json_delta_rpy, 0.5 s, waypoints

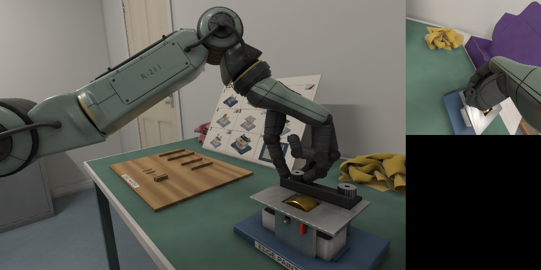R 684 -406 100, 0 0 -100, 49 -87 0, 18, tips 20 37 149, 31 74 150, 9 75 150, -13 49 79. Camera 310 -566 251, 68 70 -20, 71 -70 -7

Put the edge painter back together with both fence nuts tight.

{"arm": {"position": {"x": -0.1, "y": 0.5, "z": 0.8}, "rotation": {"roll": 0.0, "pitch": 0.0, "yaw": -4.4}, "grip": 0.00, "thumb": {"thumb_x": 2.9, "thumb_y": 28.0, "thumb_z": -10.4}, "index": {"index_x": -1.9, "index_y": -14.0, "index_z": -5.1}, "middle": {"middle_x": -1.1, "middle_y": -14.0, "middle_z": -6.0}, "ring": {"ring_x": 0.0, "ring_y": 0.0, "ring_z": -4.0}}}
